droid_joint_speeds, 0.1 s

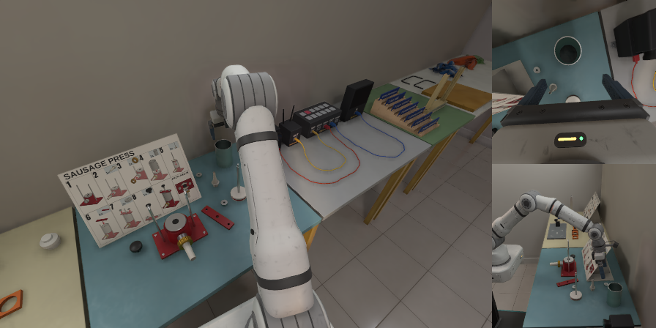R joints 13 44 72 -3 50 -5, 749 -165 226, 23 -10 -97, -11 -99 8, 110. Torso joints 537. Base. Camera 0 113 775, 66 -32 -67, -44 -90 0

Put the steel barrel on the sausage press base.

[0.00, 0.00, 0.00, 0.00, 0.00, 0.00, 0.00, 0.000, 0.061, -0.001, 0.01]
